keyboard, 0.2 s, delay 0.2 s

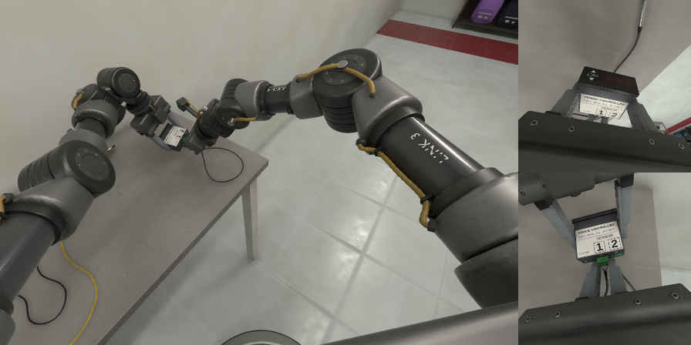R -216 506 556, -59 71 39, 33 -23 92, 15. L -270 502 574, 35 93 11, 33 -23 91, 71. Camera 1379, 0 76 65, 100 0 0

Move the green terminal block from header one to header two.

R> d3 s1 l1 x15 L> x15
